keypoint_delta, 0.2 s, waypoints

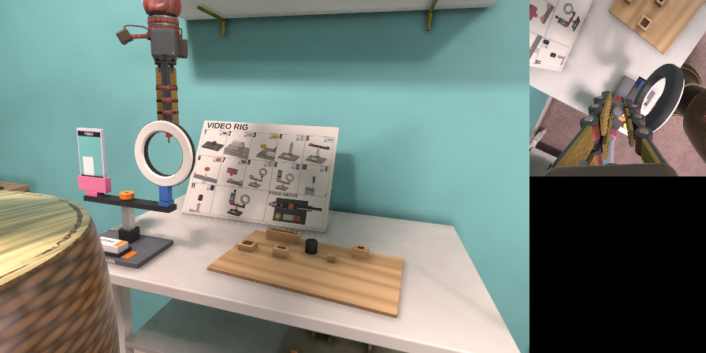R -212 49 793, 2 100 0, 24 -1 -97, 16. Camera 1142, 1 22 98, 100 -3 0

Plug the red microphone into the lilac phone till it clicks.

R444485498498499490500499508
